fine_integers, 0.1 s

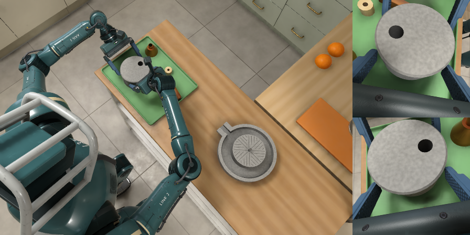R 422 281 939, -10 67 -73, 99 15 0, 107. L 408 369 940, 10 -67 -73, -99 -15 0, 108. Base. Camera 233 -225 1971, 19 26 -95, 82 -57 1
42216,28107,93897,-16299,-18986,-6387,10720,40830,36947,93962,19363,-16596,7580,10820,0,0,0

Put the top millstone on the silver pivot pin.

41893,29024,97668,-16186,-18691,-6697,9768,40870,35976,97135,19025,-16542,7858,9854,13,-5,-2
